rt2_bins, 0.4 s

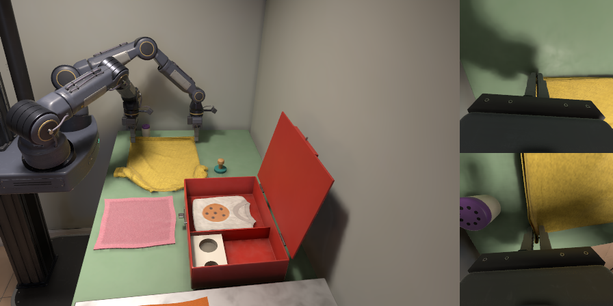R 288 286 23, 0 -14 -99, 0 -99 14, 11. L 594 287 24, 0 -14 -99, 0 -99 14, 2. Base. Camera 463 -1174 815, 18 84 -51, 98 -16 7

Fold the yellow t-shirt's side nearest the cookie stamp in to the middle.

0 128 128 128 128 128 128 230 128 128 128 128 128 128 215 128 128 128
